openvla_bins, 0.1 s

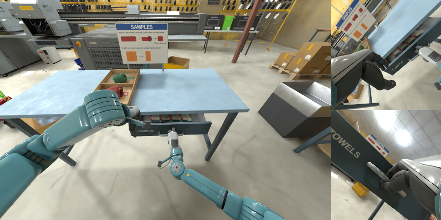R 35 142 671, -2 -11 99, -2 -99 -12, 0, tips 13 44 122, 21 49 124, 5 49 122. L -118 73 448, 0 74 67, 2 67 -74, 45, tips 15 -16 124, 21 -77 125, 4 -77 125. Base. Head 0 42. Camera 1278, 0 -74 -67

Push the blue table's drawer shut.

128 123 134 128 128 128 0 128 128 128 128 128 128 128 128 128 128 128 128 128 128 128 120 128 128 128 128 128 128 128 128 128 128 128 128 128 128
